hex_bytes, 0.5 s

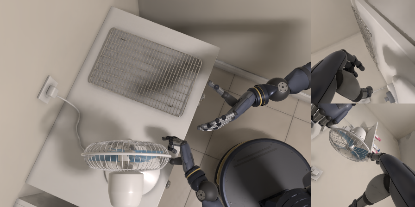R 150 903 196, -95 -8 31, -31 -4 -95, 96, tips 15 -12 123, 24 126 113, 3 131 119, -15 127 113, -33 115 94. L 26 1121 77, -90 32 29, -31 -1 -95, 26, tips 15 -18 124, 15 -75 125, 6 -43 74, -10 -40 66, -21 -39 59. Camera 1207, 0 98 21, 100 0 0

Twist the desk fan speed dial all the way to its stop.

done
